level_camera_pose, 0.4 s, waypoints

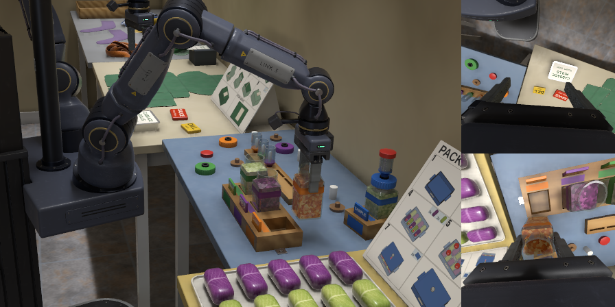R 197 590 1262, 1 100 0, -21 0 98, 58. L -270 456 1898, 0 100 0, -51 0 86, 110. Base. Camera 742, 1 39 92, 100 -3 0
R549647565501600500479500598058 L432614725500600500449500586110 B500500500

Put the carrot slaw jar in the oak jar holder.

R534650564500600501471499596047
